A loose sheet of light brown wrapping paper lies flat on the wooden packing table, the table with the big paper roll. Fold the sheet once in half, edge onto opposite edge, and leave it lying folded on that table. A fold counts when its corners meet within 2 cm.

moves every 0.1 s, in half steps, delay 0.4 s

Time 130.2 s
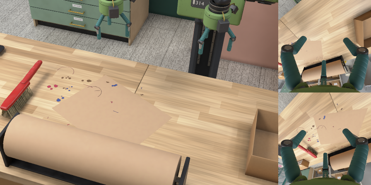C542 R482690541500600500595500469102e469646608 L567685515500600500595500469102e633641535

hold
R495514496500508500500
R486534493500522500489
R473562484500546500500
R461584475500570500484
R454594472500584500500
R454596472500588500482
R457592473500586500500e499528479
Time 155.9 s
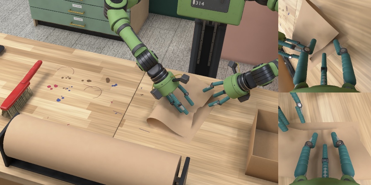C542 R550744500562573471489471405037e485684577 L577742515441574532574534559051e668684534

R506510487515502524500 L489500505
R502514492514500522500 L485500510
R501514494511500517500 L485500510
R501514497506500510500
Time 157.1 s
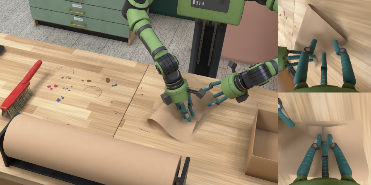C542 R553748495540590485494486401020e503678565 L575741514446576534579532553051e663683532

R500494500500500500503
R500488500
R502486503
R504490507
R505496508 L498504504
R504502507 L494508506
R505508504 L492516510
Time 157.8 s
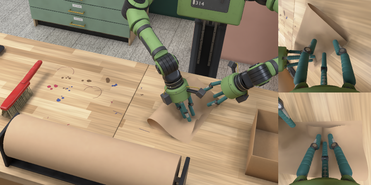C542 R553747495540590485494486401023e502677566 L575741514446576535579532553051e663683532

R504514502 L489520512
R501514502 L488526510
R500508500 L489530509e488506496
L493528504
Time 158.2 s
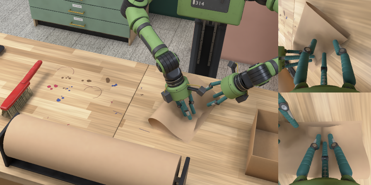C542 R553747496540590484494485401023e501677566 L574742514446576534579532552051e663683532

L496522500
hold
L500506500
hold
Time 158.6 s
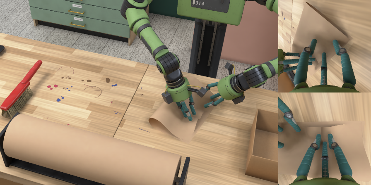C542 R554748497540590484494485401023e502677566 L573746516446576535579532553051e661685531

hold
R498484501
R493462504e490466506
R482430509502500506500e485442510
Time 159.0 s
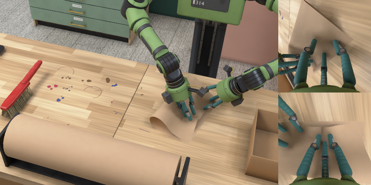C542 R554748497540590484494485401023e502677566 L572748516445576534579532553051e661685531

R473414517505500511507
R478428536508500521500
R486458552513502527513
R497486562514502529500
R503496560513502527508
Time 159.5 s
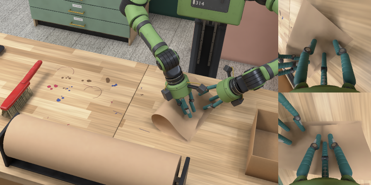C542 R552741498539591485495486401023e500670567 L572748516445576535579532553051e661685531

R504498559512500526500
R505498561510500527516
R501498580513500532500
R495500596515502535510
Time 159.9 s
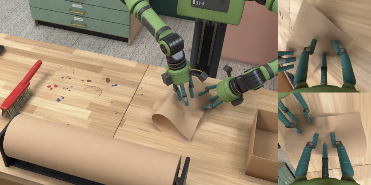C542 R550734506525596490495491401041e500660569 L572748516445576535579532553051e661685531

R485500595515500531500
R477508579511500524500e504462514
R468534554506500513500e491490508
R462564536e483512504
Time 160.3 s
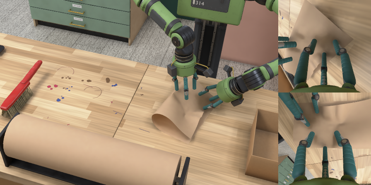C542 R551733517509600497496497400064e503653569 L572748516445576535579532553051e661685531

R456584528
R451582527
R452564528e459534510
R455542526e453532516
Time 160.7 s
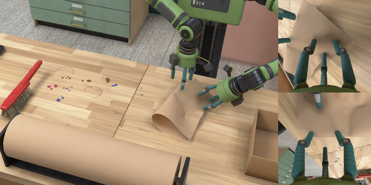C542 R547736530496600502496502400066e502649571 L572748516445576534579532553051e661685531

R467526519e464526514
R477520512
R485516507 L501504497
R490506504
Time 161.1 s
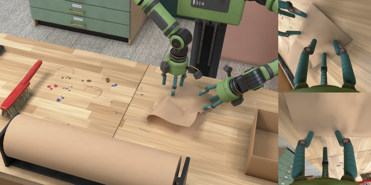C542 R539748535496600502496502400066e496655572 L572748516445576535579532553051e661685531

R492482503
R493454500
R494422483
R496404460
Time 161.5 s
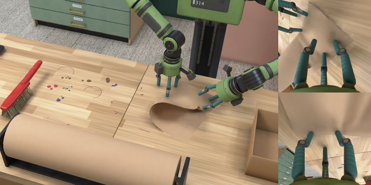C542 R536751537497600502495502400067e492657574 L572748516445576535579533553051e661685531

R493416429
R491438404
R488462382
R488476373
